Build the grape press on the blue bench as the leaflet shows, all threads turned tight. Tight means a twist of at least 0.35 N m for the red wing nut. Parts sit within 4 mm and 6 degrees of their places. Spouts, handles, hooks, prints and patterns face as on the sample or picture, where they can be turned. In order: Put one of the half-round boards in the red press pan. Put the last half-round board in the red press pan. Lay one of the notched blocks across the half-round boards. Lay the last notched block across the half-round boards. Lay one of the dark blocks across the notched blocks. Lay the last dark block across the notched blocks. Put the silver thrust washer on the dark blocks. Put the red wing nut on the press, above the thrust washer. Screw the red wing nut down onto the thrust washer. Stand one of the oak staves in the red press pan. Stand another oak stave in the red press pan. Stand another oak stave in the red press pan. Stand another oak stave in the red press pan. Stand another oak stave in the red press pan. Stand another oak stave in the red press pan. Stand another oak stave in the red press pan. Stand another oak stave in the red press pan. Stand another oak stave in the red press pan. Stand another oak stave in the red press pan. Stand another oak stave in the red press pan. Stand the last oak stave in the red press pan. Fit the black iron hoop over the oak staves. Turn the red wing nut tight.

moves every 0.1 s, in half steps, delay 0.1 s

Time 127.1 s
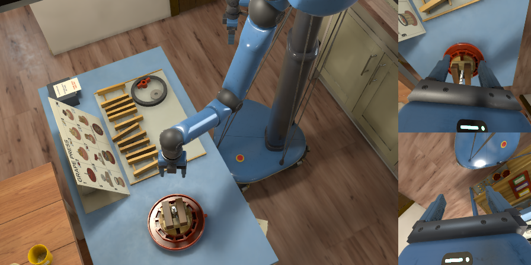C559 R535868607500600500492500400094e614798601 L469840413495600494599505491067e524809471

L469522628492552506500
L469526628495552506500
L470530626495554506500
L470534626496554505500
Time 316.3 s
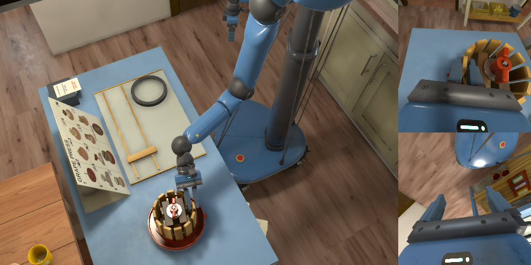C559 R535863607500600500492500400094e614793601 L488856382517557420402501480017e535810484

L500458503
L498436506500498506521
L484418523503492521500
L467414543508484538500
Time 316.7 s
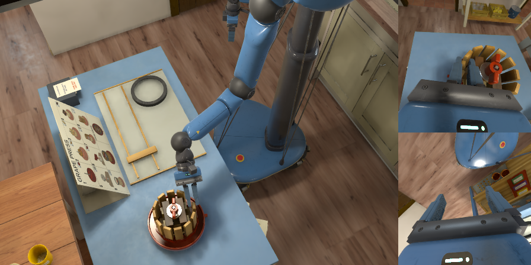C559 R535863607500600500492500400094e614793601 L488847383516558420402499479017e536810485

L450444565513476553500
L440484580518470562500
L435514589523466563500
L433532590524464559500
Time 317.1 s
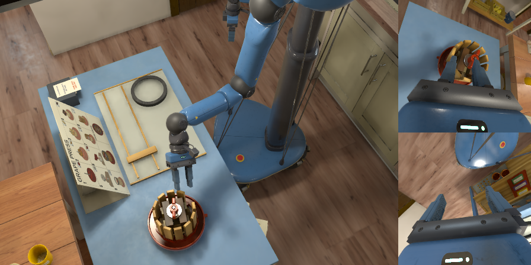C559 R535863607500600500492500400094e614793601 L478835396505569428414467462038e537810487

L431544591525462557500
L434552591527460554500
L434556591530460551500
L434558591531460547500
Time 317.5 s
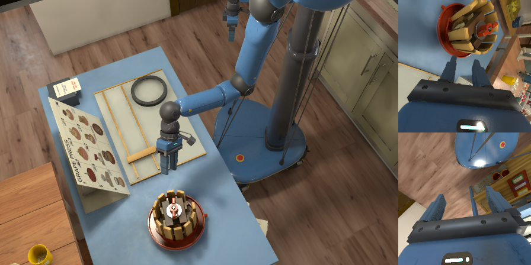C559 R535863607500600500492500400094e614793601 L464844416492580441448446434038e537811490

L438562589534460544500
L440566588536458544500
L438568586538456542500
L441566583540454539500
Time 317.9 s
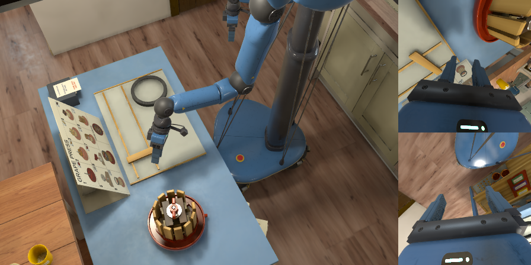C559 R535863607500600500492500400094e614793601 L450857435479588457490454412038e536811492

L450562573540458533500
L457556561537462528500
L467544545532468521500
L477534533526476516500
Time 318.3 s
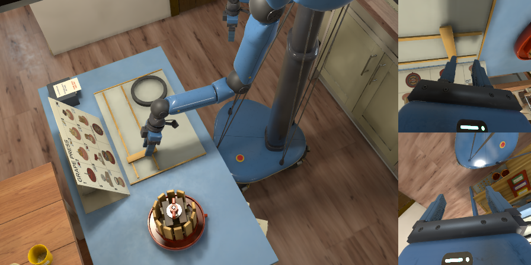C559 R535863607500600500492500400094e614793601 L439870451467591473528482406038e534810492

L488524521517484511500
L495518512510490506500
L499512504506494502500
L499506502
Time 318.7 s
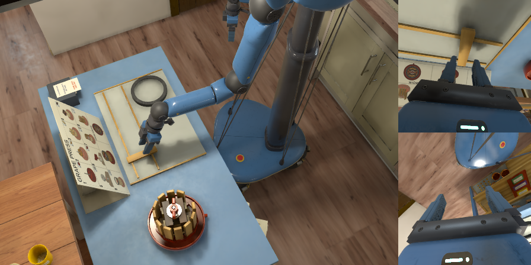C559 R535863607500600500492500400094e614793601 L435876456462591481541498409038e532810492

hold
L500500500
hold
hold
L500508500
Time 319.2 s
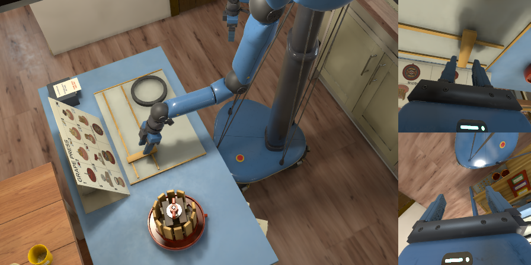C559 R535863607500600500492500400094e614793601 L435877456462591482543499410038e532810492

L500518500
L500530500
L498538499
L500536500
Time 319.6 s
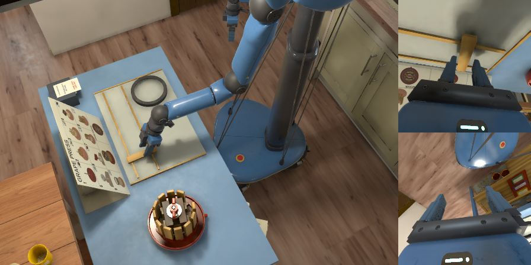C559 R535863607500600500492500400094e614793601 L435882456462591482542499409038e531810492

L500528500502502501462
L502520501
L500512500500500500500
hold
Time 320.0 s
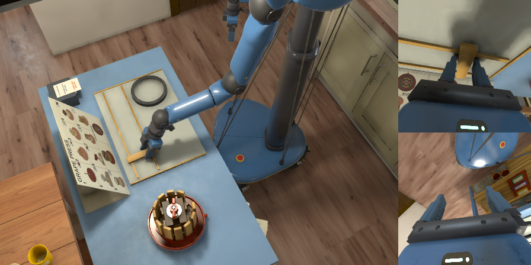C559 R535863607500600500492500400094e614793601 L435888456462591483542500409038e530809491

L500500500
hold
hold
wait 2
L500494500
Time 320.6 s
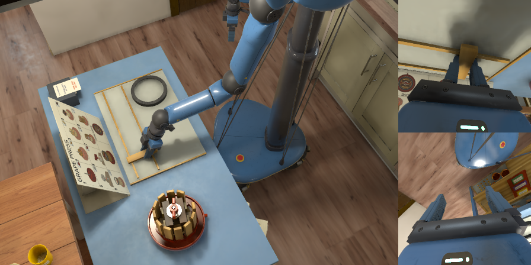C559 R535863607500600500492500400094e614793601 L435888456462591482542500409028e529809491

L502486501502498501500
L506472505514486509500
L515460507531470516500
L522456511547456521500
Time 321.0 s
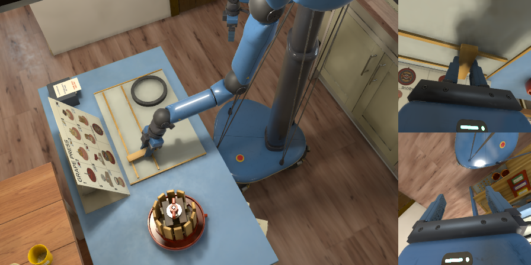C559 R535863607500600500492500400094e614793601 L436884457459590486549508413028e532810491

L528458513559446523500
L532460514569442521500
L532462514572444516500
L534466515575448511500
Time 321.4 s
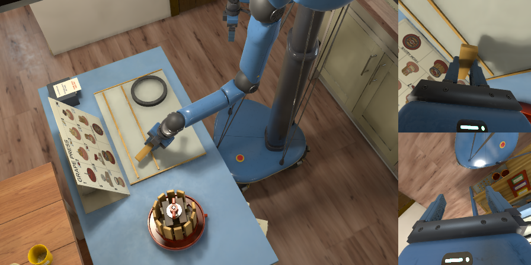C559 R535863607500600500492500400094e614793601 L443874460447584508572550453028e542811493

L534468515576450506500
L535468514578452500500
L535470514579456496500
L535474514580460492500
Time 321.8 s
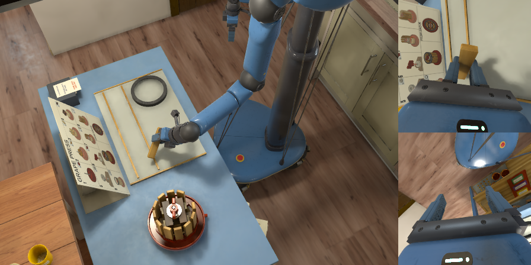C559 R535863607500600500492500400094e614793601 L450867463437571532577561517028e547812495

L532478514581464487500
L528482513579468483500
L525486511576474481500
L519496508562480482500
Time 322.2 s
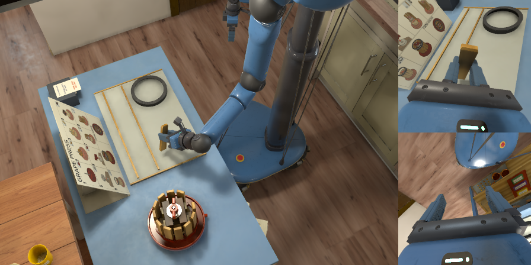C559 R535863607500600500492500400094e614793601 L457863466432552552571527566028e547812495

L512504505546486486500
L507506504525494492500
L503506503
L500502500
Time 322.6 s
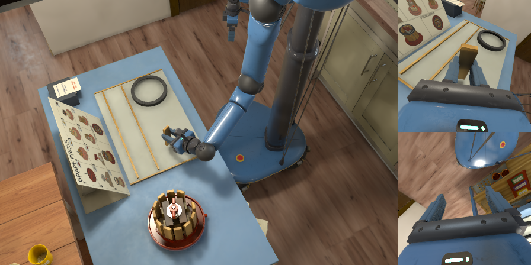C559 R535863607500600500492500400094e614793601 L460863467432541560566500575028e545812492

hold
hold
hold
L500506500
L500514500
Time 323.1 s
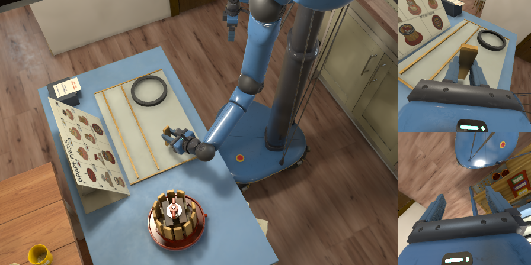C559 R535863607500600500492500400094e614793601 L460863467432542560566500575028e545811491

L499522502
L499526502500500497500
L500522500
L500514500
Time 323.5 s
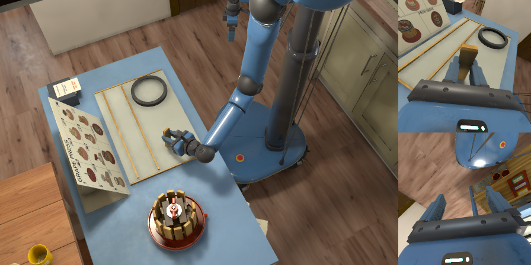C559 R535863607500600500492500400094e614793601 L460868467432542560566500575028e544811490

L500506500
hold
hold
L500500500500500500519
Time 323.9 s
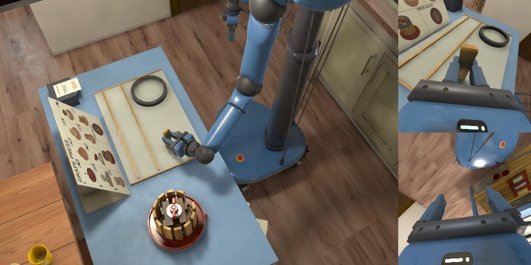C559 R535863607500600500492500400094e614793601 L459870467432542560566500575028e543811489

hold
hold
hold
hold
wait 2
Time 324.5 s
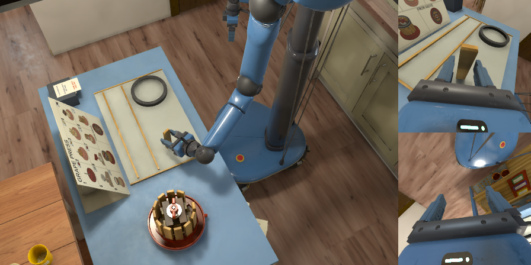C559 R535863607500600500492500400094e614793601 L460870467432542560566500575047e544811489

hold
hold
hold
hold
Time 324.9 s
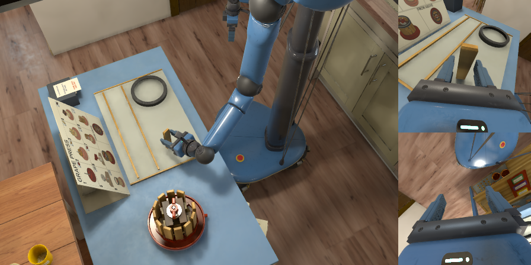C559 R535863607500600500492500400094e614793601 L459870467432542560566500575047e543811489

hold
hold
hold
hold
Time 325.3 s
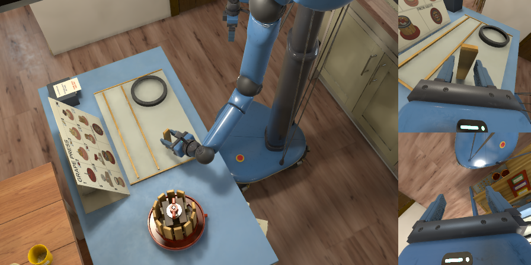C559 R535863607500600500492500400094e614793601 L459870467432542560566500575047e543811489

hold
hold
hold
hold
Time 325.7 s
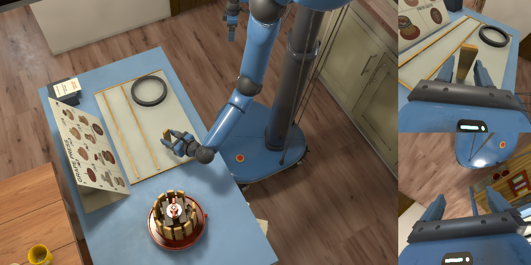C559 R535863607500600500492500400094e614793601 L459870467432542560566500575047e543811489

hold
hold
L500492500
L500480500
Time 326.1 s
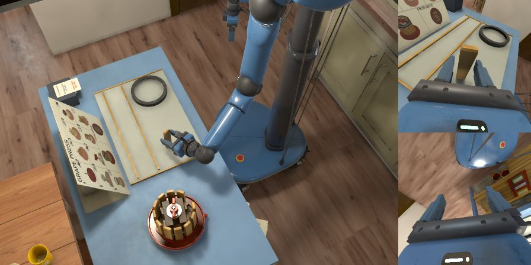C559 R535863607500600500492500400094e614793601 L459870467432542560566500575047e543811489

L502454501
L502426501497500500500
L497406503485504503500
L495400506466508506480
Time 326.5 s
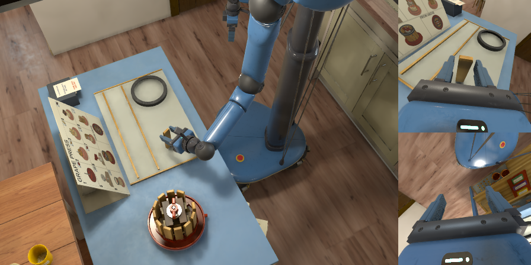C559 R535863607500600500492500400094e614793601 L460860467432543559566501575047e546812493

L496424505441516508500
L497458503421526510500
L496480502414534506500
L497490500413538500500
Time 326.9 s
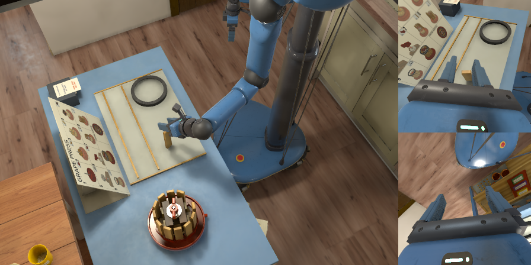C559 R535863607500600500492500400094e614793601 L459844468436562545573533559031e551812499

L500498497416544495500
L501502496418548489500
L501506496423550483500
L504508495427552475500
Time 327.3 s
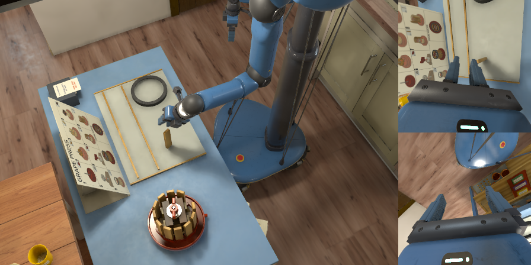C559 R535863607500600500492500400094e614793601 L459843467449584516586552503027e554812500

L505510494430554468500
L504512493437554466500
L502514494452546467500
L504516495465532473500
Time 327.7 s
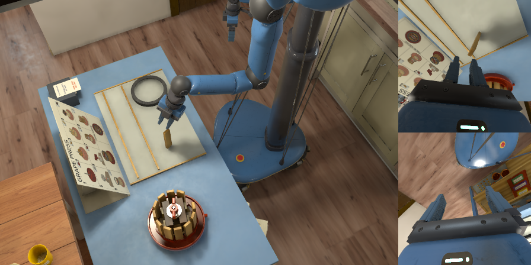C559 R535863607500600500492500400094e614793601 L459845466469594486583519447027e551812498

L503512497482518485500
L503508500
L501504498500500500500
hold
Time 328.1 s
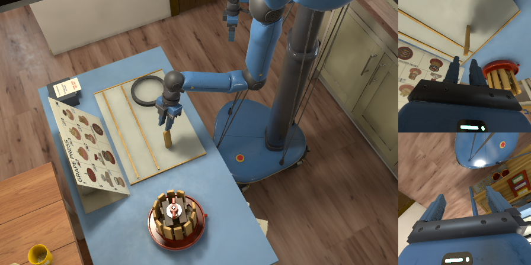C559 R535863607500600500492500400094e614793601 L460848466478594474574499433027e549812497

hold
hold
L500508500
L503516500500498500500
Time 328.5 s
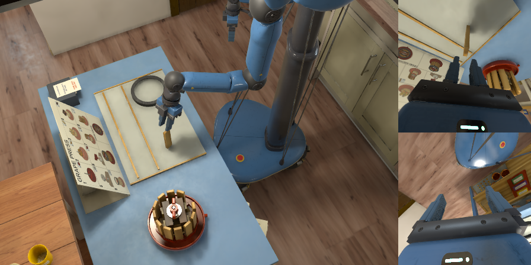C559 R535863607500600500492500400094e614793601 L460848465477594474574500433027e549812497

L503528500
L503538500500498500500
L500536500
L500530500500500500473
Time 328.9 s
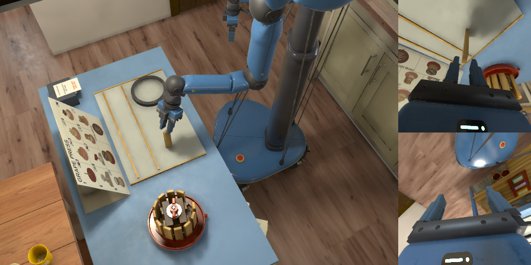C559 R535863607500600500492500400094e614793601 L460855465478594474575499434027e550812498

L500520500
L500512500
hold
hold
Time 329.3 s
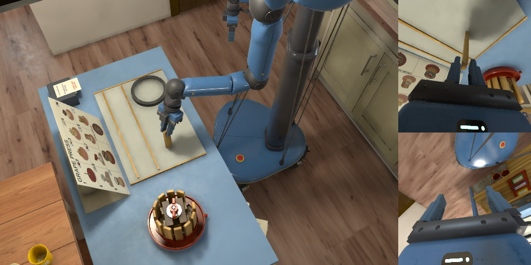C559 R535863607500600500492500400094e614793601 L460859465478594474575499434015e551812498

hold
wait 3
L501498496500498500500
L503496490502494501500
L509490476503484500500
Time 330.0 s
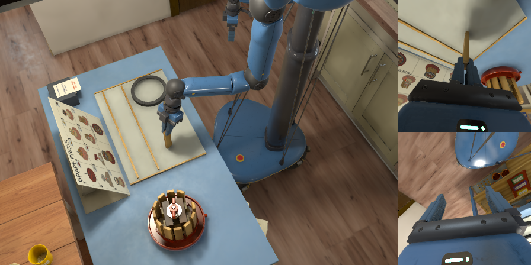C559 R535863607500600500492500400094e614793601 L460859465478594474575499434010e551812498

L516484459504470498500
L528476429507454498500
L539468407508442496500
L542464394507436495500
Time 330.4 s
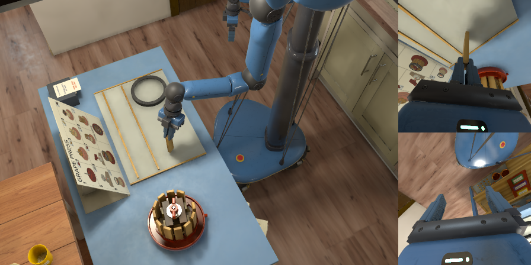C559 R535863607500600500492500400094e614793601 L464856456484595474588501452010e548812497

L543462390504436495500
L545464387501436496500
L547466388500436497500
L546468390497436497500
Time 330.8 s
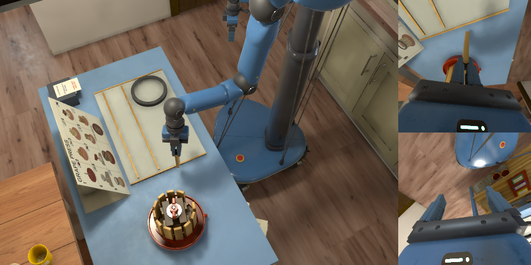C559 R535863607500600500492500400094e614793601 L473848432500596474600500499010e538811490

L544470388494436495500
L539478397493440496500
L536486410493444496500
L529496431493456496500
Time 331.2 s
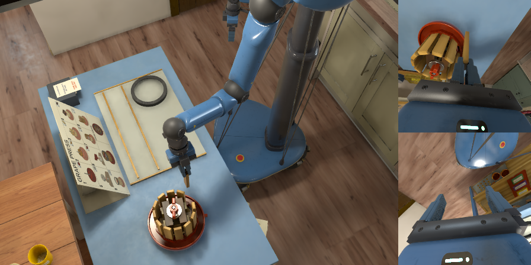C559 R535863607500600500492500400094e614793601 L483842408514596474589499545010e529807477

L520502451491470498500
L513508469496484499500
L507510480497492500500
L503508490
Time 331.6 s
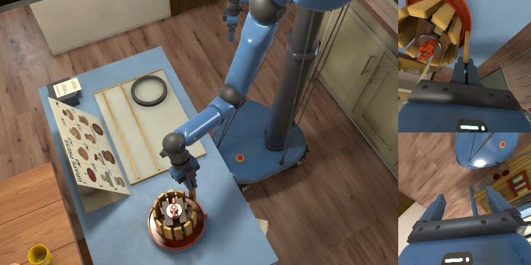C559 R535863607500600500492500400094e614793601 L488843396522594475576500566010e526804470

L501504496
hold
hold
hold
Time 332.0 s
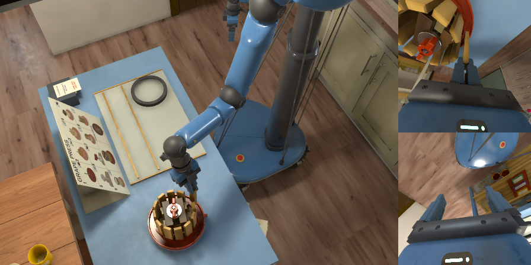C559 R535863607500600500492500400094e614793601 L488844395523594474575500567010e526804469

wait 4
L497504497
L494508495
L486512488501500498500
L482514485
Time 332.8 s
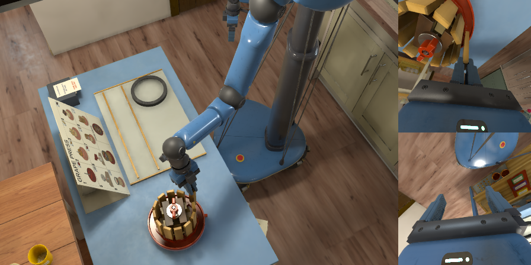C559 R535863607500600500492500400094e614793601 L487845394523594475575500567010e525804469

L485520487
L492528494
L497530497
L500528500
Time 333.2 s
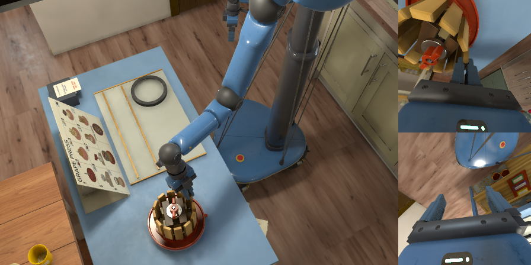C559 R535863607500600500492500400094e614793601 L484851392523594475575499567010e523802467

L502522501
L500514500
hold
hold
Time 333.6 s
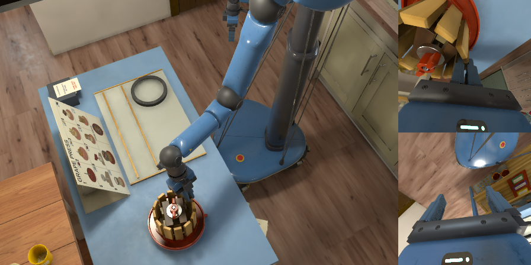C559 R535863607500600500492500400094e614793601 L484855392523594475575499567010e523802467

hold
L500500500500500500510
L500500500500500500507
hold
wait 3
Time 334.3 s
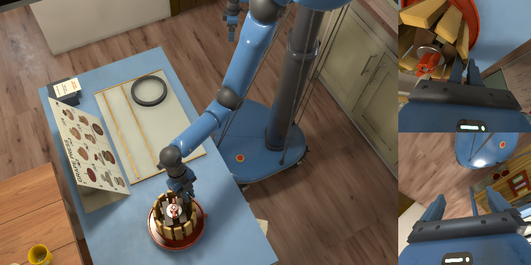C559 R535863607500600500492500400094e614793601 L484855392523594475575499567017e523802467

L500494500
L500486500
L500468503
L499442504
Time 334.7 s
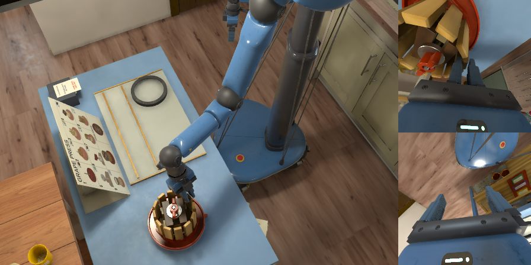C559 R535863607500600500492500400094e614793601 L484854392523594475575499567017e523802467

L492422525500504500512
L480414559502512501500
L470434592504524501500
L465468614504536501500
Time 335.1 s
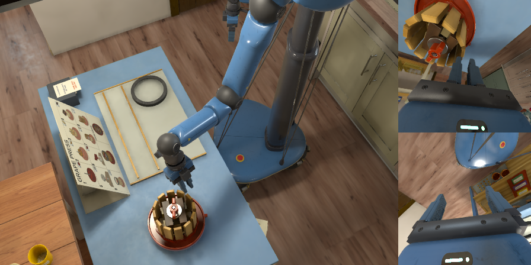C559 R535863607500600500492500400094e614793601 L482838398521594474577500563024e523803469

L460498623505542504500
L457516626505546504500
L457528626507546504500
L458534624507546504500
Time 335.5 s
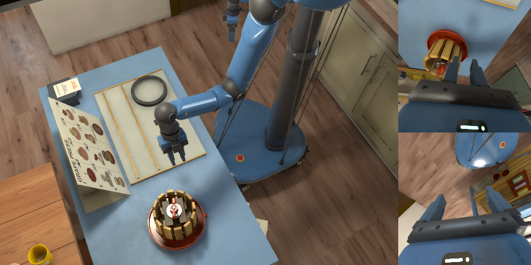C559 R535863607500600500492500400094e614793601 L474835423511595472593501537029e528808483

L458540624507546504500
L460544626510548503500
L458546624512548502500
L460548626512548502500
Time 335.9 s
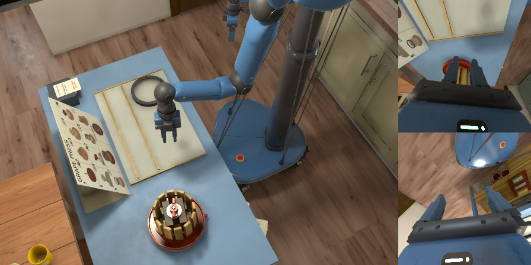C559 R535863607500600500492500400094e614793601 L465843450499597475600502504029e536811492

L460552626513548500500
L462554623513550497500
L464554621513552497500
L462556623511552496500
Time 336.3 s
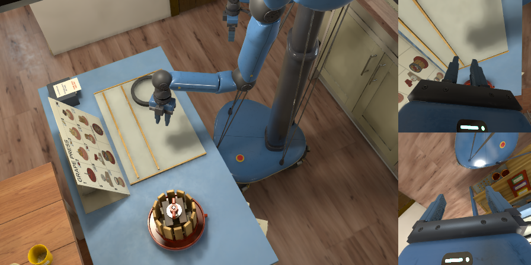C559 R535863607500600500492500400094e614793601 L456854477493598484595502468029e538811496

L465558619511552493500
L466558618509554492500
L469556612508554491500
L473552600508552491500
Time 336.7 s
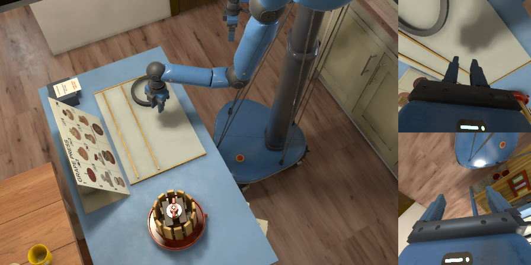C559 R535863607500600500492500400094e614793601 L449866502493600494575501434029e532810499

L480546580508546491500
L486536557504536493500
L492526538502526494500
L495520522503518497500
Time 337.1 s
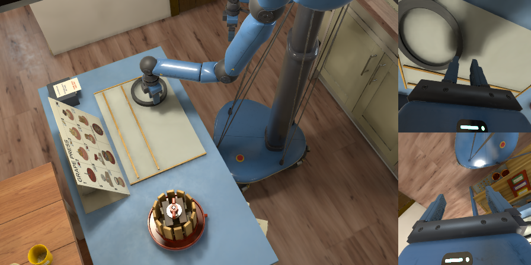C559 R535863607500600500492500400094e614793601 L444876520499600499549499413029e522807504

L498514512501512498500
L499508504
L502504501
L500502500
